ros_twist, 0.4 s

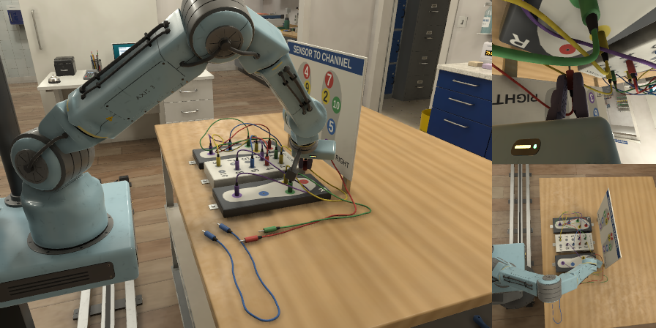R 630 60 80, 27 46 -85, -86 51 0, 10. Base. Camera 204 -741 480, 29 87 -41, 95 -32 0

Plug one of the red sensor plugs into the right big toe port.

twist: {linear: {x: -0.003, y: -0.001, z: -0.025}, angular: {x: 0.00, y: 0.00, z: 0.00}}
gripper: {position: 0.000}
cmd_vel: {linear: {x: 0.000, y: 0.000}, angular: {z: 0.000}}
